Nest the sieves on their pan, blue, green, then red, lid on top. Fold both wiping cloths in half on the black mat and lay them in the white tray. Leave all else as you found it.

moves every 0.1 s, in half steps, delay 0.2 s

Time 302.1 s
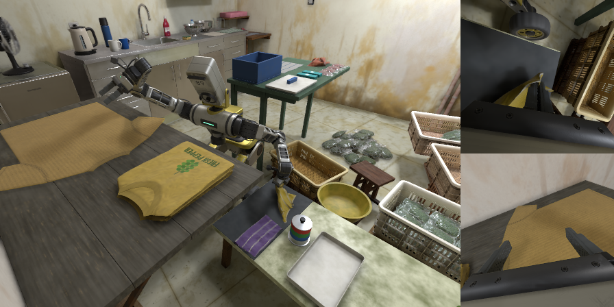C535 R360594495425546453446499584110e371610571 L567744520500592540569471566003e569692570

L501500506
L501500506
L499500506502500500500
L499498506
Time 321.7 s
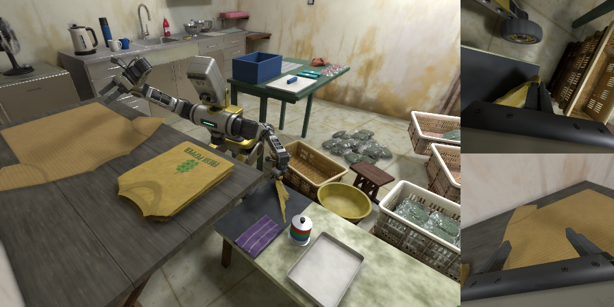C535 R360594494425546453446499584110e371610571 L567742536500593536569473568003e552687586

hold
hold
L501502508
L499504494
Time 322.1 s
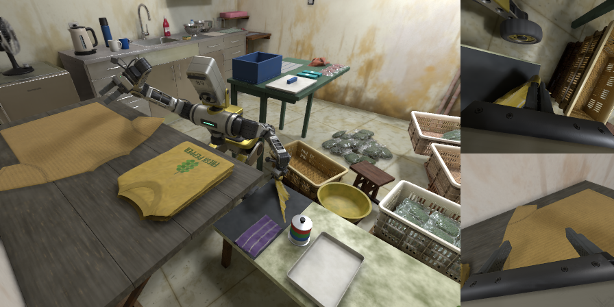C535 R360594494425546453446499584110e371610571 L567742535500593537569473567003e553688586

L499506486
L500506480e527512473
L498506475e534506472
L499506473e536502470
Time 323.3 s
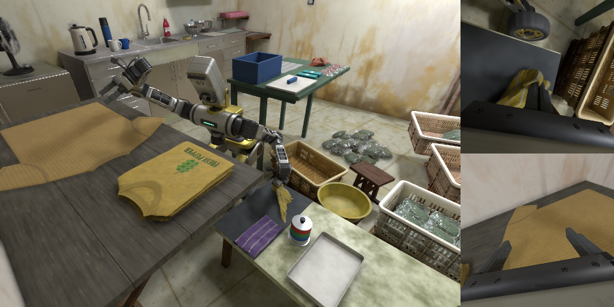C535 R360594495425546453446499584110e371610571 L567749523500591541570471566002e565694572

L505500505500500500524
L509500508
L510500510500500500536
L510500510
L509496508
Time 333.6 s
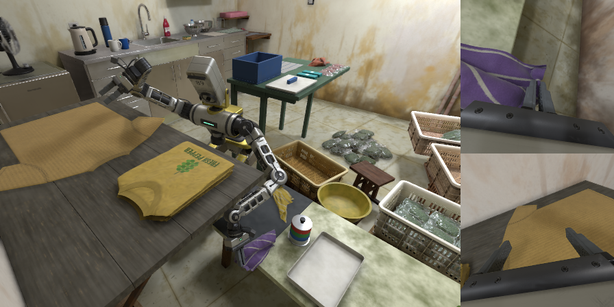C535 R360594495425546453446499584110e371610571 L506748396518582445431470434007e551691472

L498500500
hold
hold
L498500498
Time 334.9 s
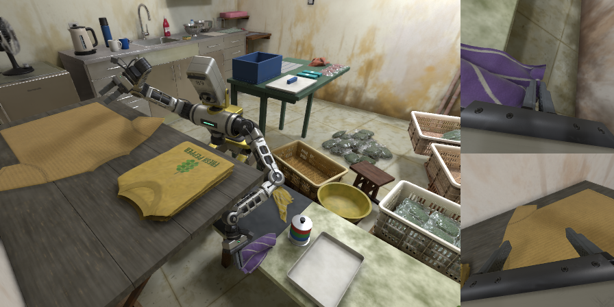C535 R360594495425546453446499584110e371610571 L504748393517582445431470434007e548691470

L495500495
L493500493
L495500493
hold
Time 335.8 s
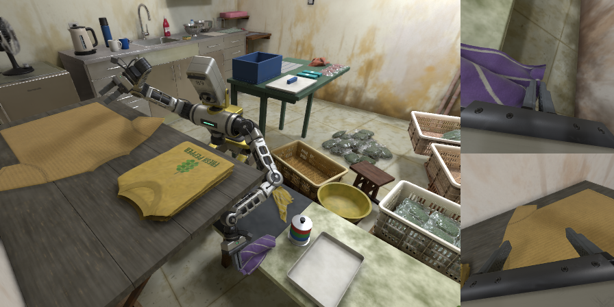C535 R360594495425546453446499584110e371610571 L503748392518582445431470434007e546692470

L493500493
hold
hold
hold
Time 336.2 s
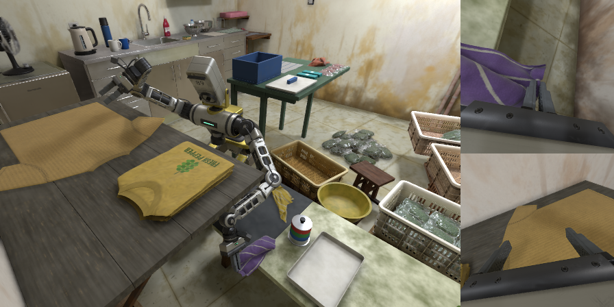C535 R360594495425546453446499584110e371610571 L501748390517582445431470434007e544692469

L498500498
L495500495
L493500493
L493500493
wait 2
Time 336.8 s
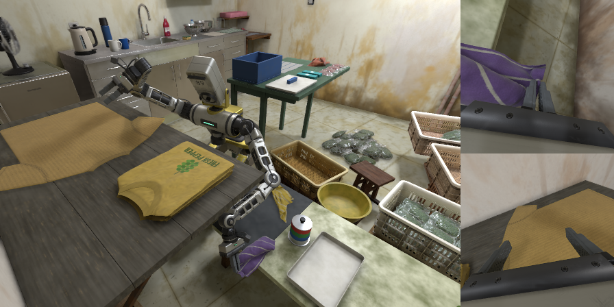C535 R360594495425546453446499584110e371610571 L500748389518582445431470434007e543692469

hold
L498500498
L495500495
L493500493
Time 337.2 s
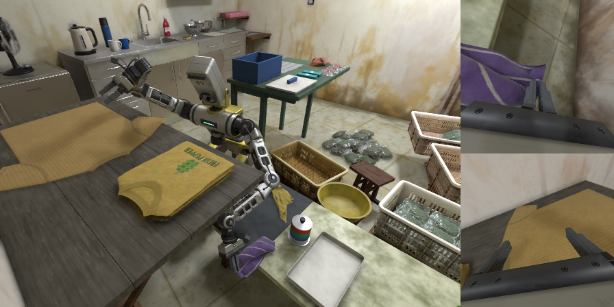C535 R360594495425546453446499584110e371610571 L500748389518582445431470434007e542692468

L495500493
hold
hold
hold
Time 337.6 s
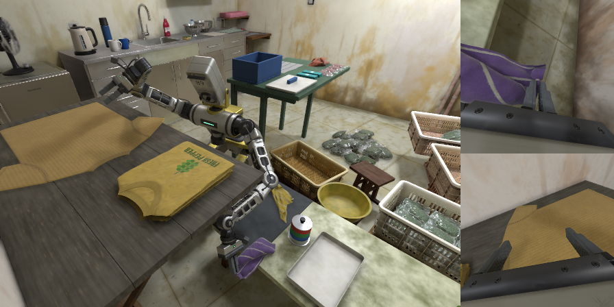C535 R360594495425546453446499584110e371610571 L499748388518582445431471434007e540692468

L484500499497504504500
L466500496495510505500
L458498496495514507500
L458498496495514507500
L456500496495514507500
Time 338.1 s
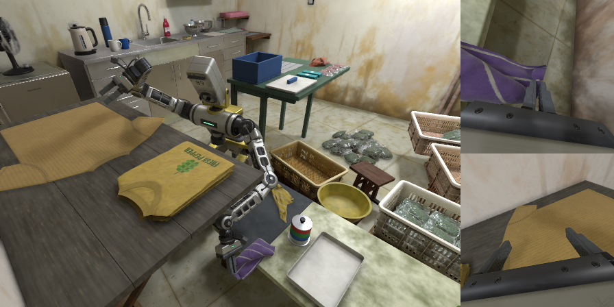C535 R360594495425546453446499584110e371610571 L495748387514581443429468437007e539693468

L454498496495516507500
L456498496495516507500
L456498496495514507500
L456496494495514507500
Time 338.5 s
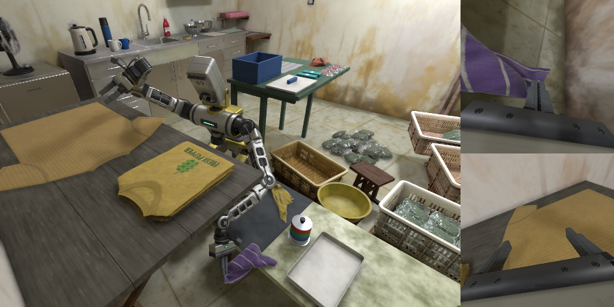C535 R360594495425546453446499584110e371610571 L487748386505579439425462446003e537693468

L456494494494514509500
L462492495
hold
L474490495497502508490
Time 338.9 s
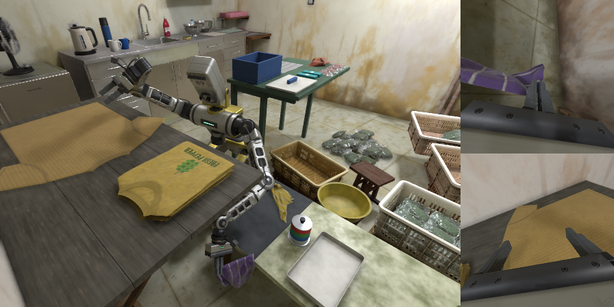C535 R360594494425546453446499584110e371610571 L480749386496578437421459455005e536694468

L474492495
hold
hold
hold
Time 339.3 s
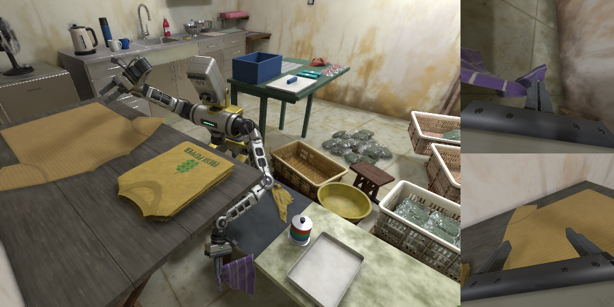C535 R360594494425546453446499584110e371610571 L480749386496578437420460455002e535694468

hold
L470490495496504509500
hold
hold
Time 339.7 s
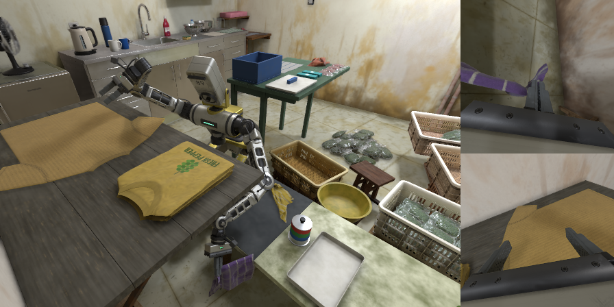C535 R360594494425546453446499584110e371610571 L480749386496578437420460455002e535694468

hold
hold
hold
hold
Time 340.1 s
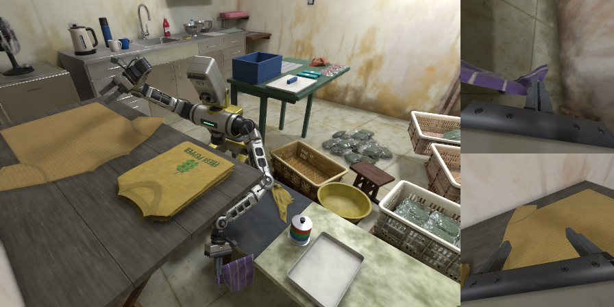C535 R360594494425546453446499584110e371610571 L480749386496578437420460455002e535694468

hold
hold
hold
hold
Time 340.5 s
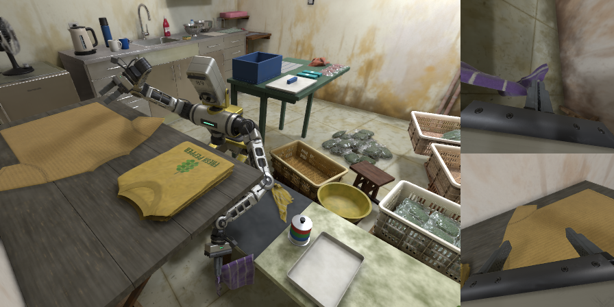C535 R360594494425546453446499584110e371610571 L480749386496578437420460455002e535694468

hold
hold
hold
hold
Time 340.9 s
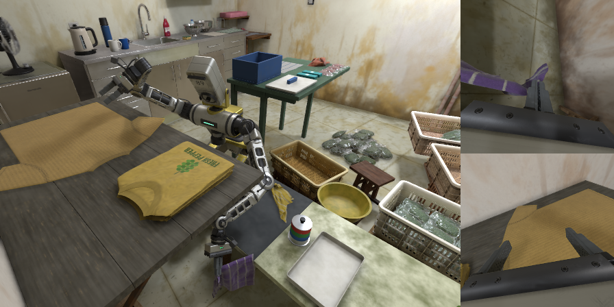C535 R360594494425546453446499584110e371610571 L480749386496578437420460455002e535694468

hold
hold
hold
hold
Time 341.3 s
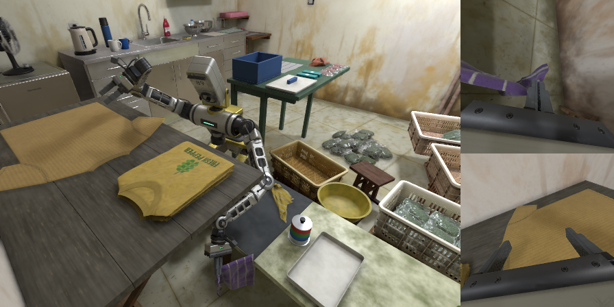C535 R360594494425546453446499584110e371610571 L480749386496578437420460455002e535694468

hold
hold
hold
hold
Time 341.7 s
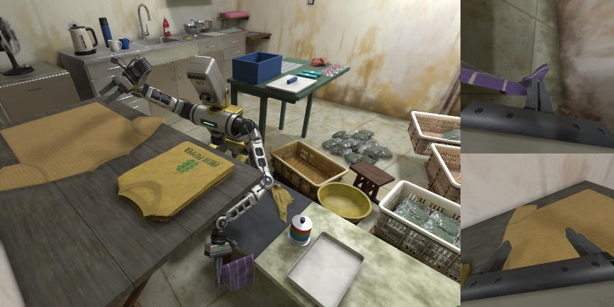C535 R360594494425546453446499584110e371610571 L480749386496578437420460455002e535694468

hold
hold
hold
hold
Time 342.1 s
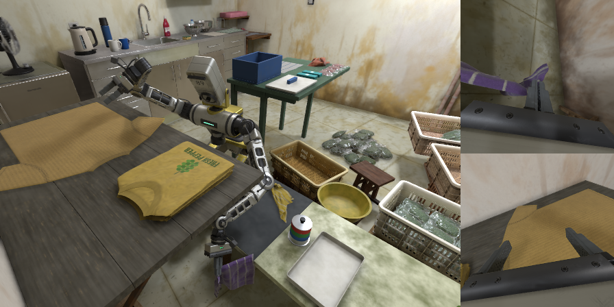C535 R360594494425546453446499584110e371610571 L480749386496578437420460455002e535694468

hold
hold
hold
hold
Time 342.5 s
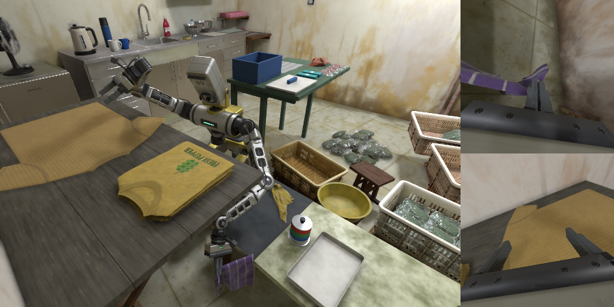C535 R360594494425546453446499584110e371610571 L480749386496578437420460455002e535694468

L469490492
L465490490
L463488491
L461488491
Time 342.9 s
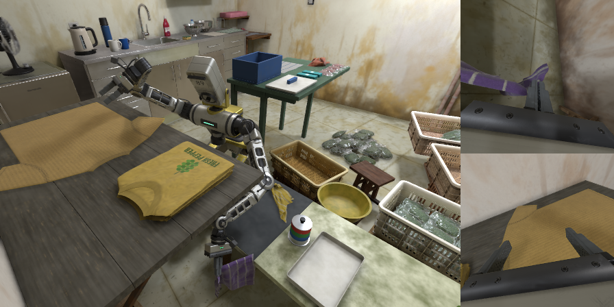C535 R360594495425546453446499584110e371610571 L480749386496578437420460455002e535694468

hold
hold
hold
L461486491
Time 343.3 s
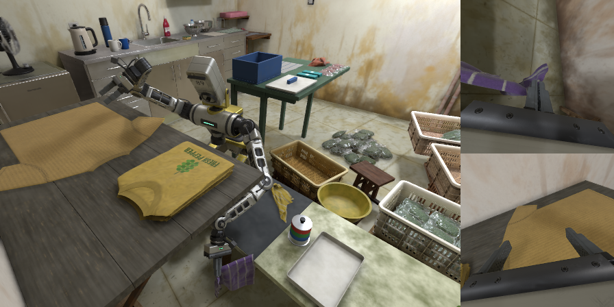C535 R360594494425546453446499584110e371610571 L480749386497578438420461455002e534694468

L459486488
L455486488
L453486489
hold
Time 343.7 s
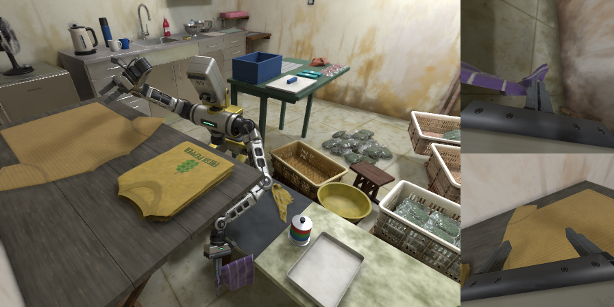C535 R360594494425546453446499584110e371610571 L480749385498578438420462455002e534694468

hold
L453484489
L452484487
L448484486
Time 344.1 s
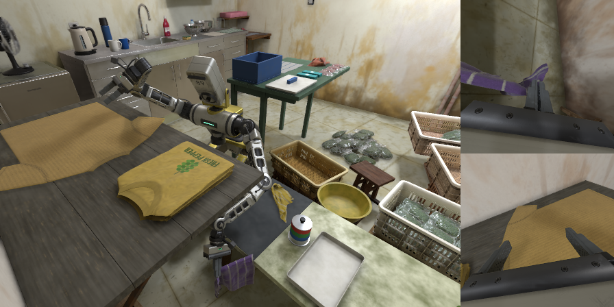C535 R360594494425546453446499584110e371610571 L479750385498579438419462454002e533694467

hold
L447482488
hold
hold
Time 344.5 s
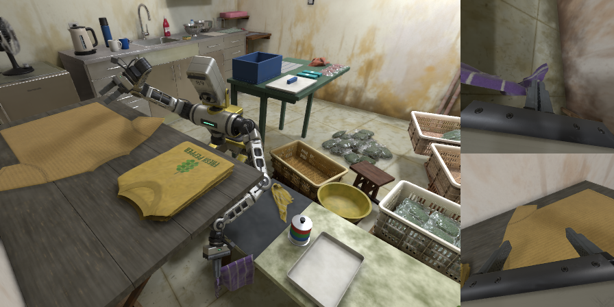C535 R360594494425546453446499584110e371610571 L479750385499579439419463454002e532694467

L445482488
L444482486
L442482485
L442482485
hold
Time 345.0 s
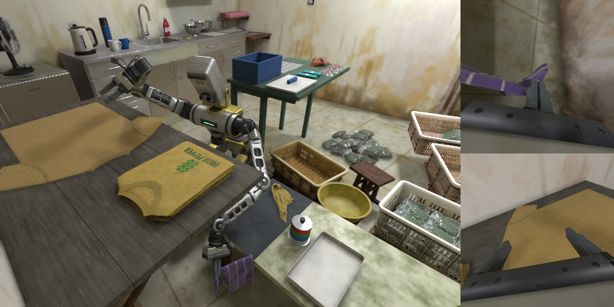C535 R360594494425546453446499584110e371610571 L479750384499579439419463454002e531694467

L443480487
hold
hold
L443482487
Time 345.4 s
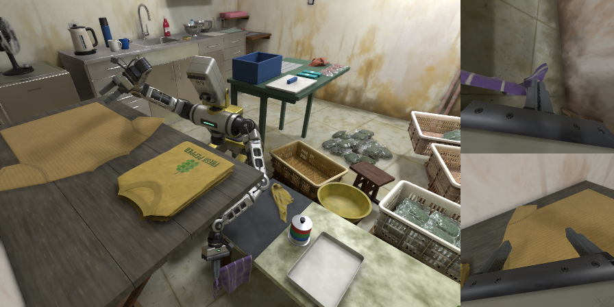C535 R360594494425546453446499584110e371610571 L478750384499579439419464454002e530694467

L441482487
L500500500500500500500
hold
hold
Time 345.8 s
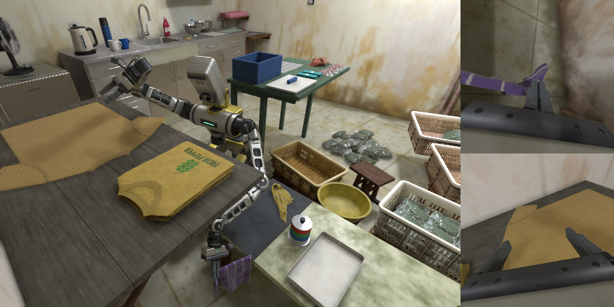C535 R360594495425546453446499584110e371610571 L478750384500579439419464454002e529694467

R500500498 L483496495
hold
hold
hold
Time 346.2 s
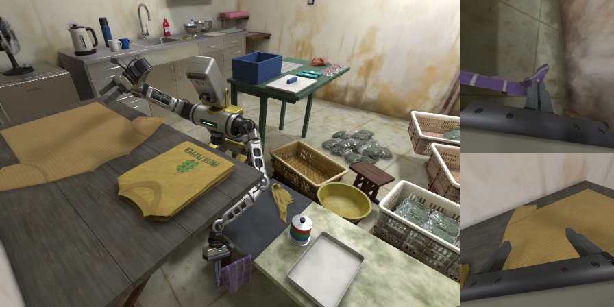C535 R360594495425546453447499585110e371610571 L480751384502580440418467453002e530694467

L482494497496502509500
L482492497494502511500
R500500502 L480492496491502515500
L481490494490500519500
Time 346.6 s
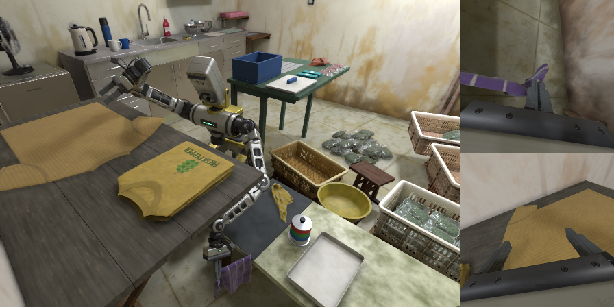C535 R360594494425546453446499584110e371610571 L480751384501580439419465453002e531694467

L481490494490500519500
L479490494490502519500
L479490494490502521500
L479488494490502521500
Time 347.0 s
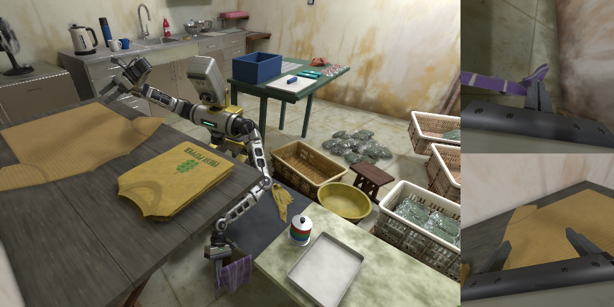C535 R360594495425546453446499584110e371610571 L480750384496577436422457454002e534695468

L479490494491502517500
L479492494491502515500
hold
L479490494496502509500
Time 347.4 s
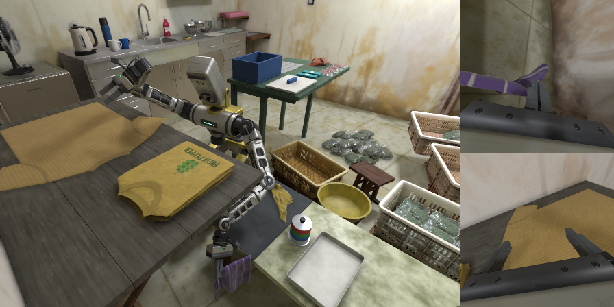C535 R360594495425546453446499584110e371610571 L480750384489573433426449456002e537696470

hold
hold
L477492492
L475492491
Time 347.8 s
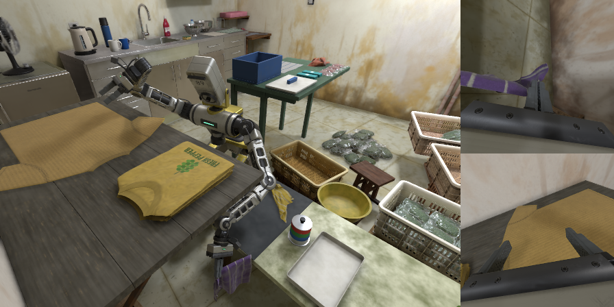C535 R360594495425546453446499584110e371610571 L480749384488572432427447457002e538696470

L473492491
L471490491
hold
L469490492
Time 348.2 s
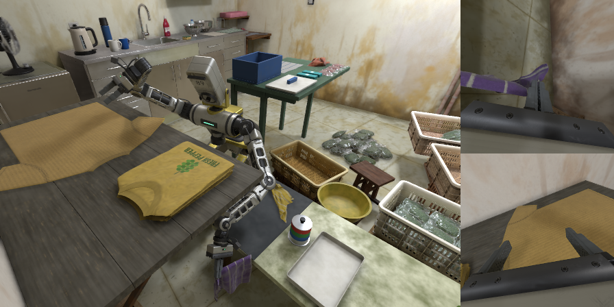C535 R360594495425546453446499584110e371610571 L480750384488572432427448457002e537696470

L467488490
L467488490
hold
hold
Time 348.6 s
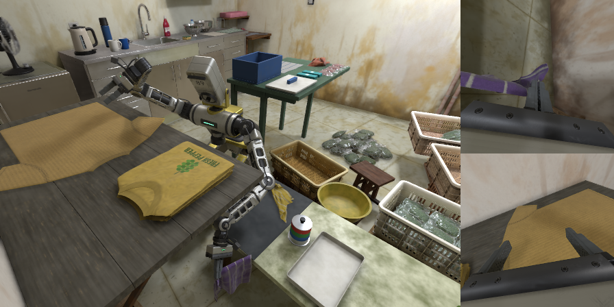C535 R360594495425546453446499584110e371610571 L479750383489573432426448456002e537696469

hold
L465488490
L463488489
hold
L461486489
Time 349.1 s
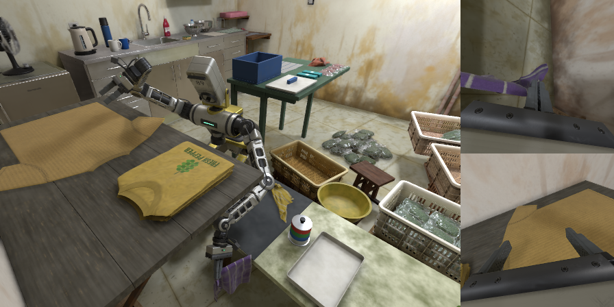C535 R360594495425546453446499584110e371610571 L479750383489573432426449456002e536696469

L459486488
L459486488
L457486488
L455484488
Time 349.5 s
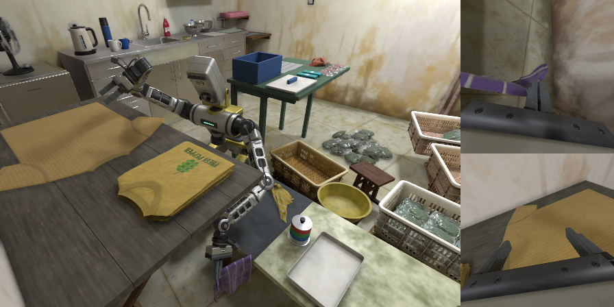C535 R360594495425546453446499584110e371610571 L479750383490573433426450456002e535696469

L457484488
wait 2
L455484488
hold
L454484487
hold
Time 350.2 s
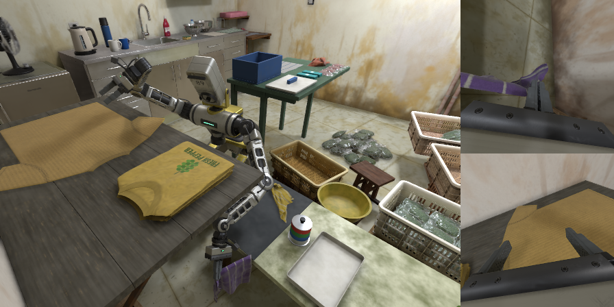C535 R360594495425546453446499584110e371610571 L479750383491574433426450455002e535695469

L454484487
L452482487
hold
L452482487
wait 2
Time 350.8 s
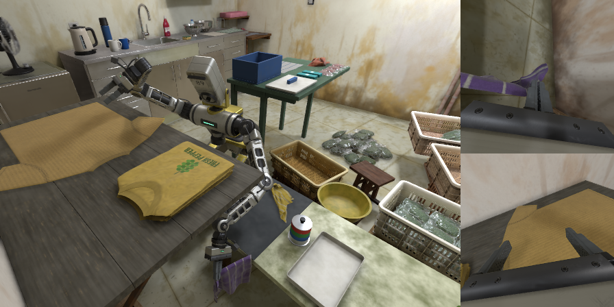C535 R360594495425546453446499584110e371610571 L479750382491574433425451455002e534695469

L450482487
hold
L448482486
hold
L448482486
L446480484
hold
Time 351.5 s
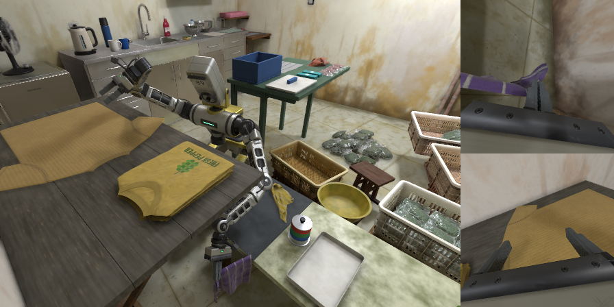C535 R360594495425546453446499584110e371610571 L479750382492574433425451455002e534695469

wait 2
L446480486
L444480486
hold
L444480484
L444480484
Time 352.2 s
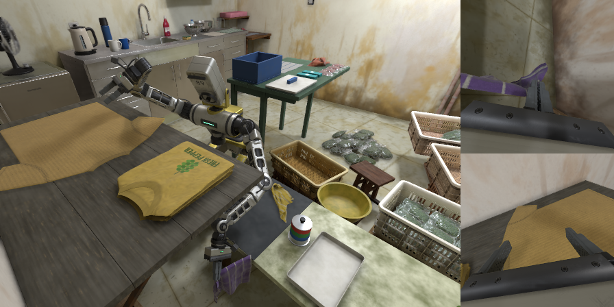C535 R360594495425546453446499584110e371610571 L479750382492574434425452455003e533695468

L442480483
hold
hold
hold
